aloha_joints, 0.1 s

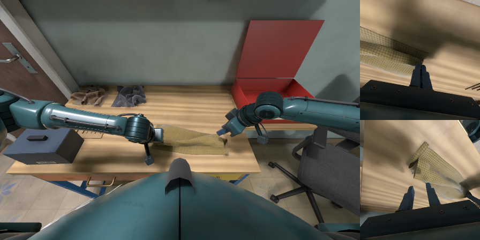R joints 80 62 -96 123 71 -56 18, 426 -177 862, 28 31 -91, -73 68 1, 30. L joints 81 38 -108 125 45 -77 98, 406 115 822, 43 0 -90, -1 100 0, 2. Torso joints 363. Base. Head 0 49. Camera 107 0 1288, 66 0 -75, 0 -100 0
[1.416, 0.658, -1.881, 2.180, 0.778, -1.352, 1.705, 0.02, 1.399, 1.078, -1.681, 2.138, 1.231, -0.980, 0.317, 0.28, 0.363, 0.000, 0.000, 0.000, -0.001, 0.851]

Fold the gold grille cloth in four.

[1.417, 0.658, -1.881, 2.181, 0.779, -1.353, 1.704, 0.00, 1.388, 1.065, -1.689, 2.202, 1.091, -1.031, 0.608, 0.28, 0.363, 0.000, 0.000, 0.000, 0.000, 0.850]
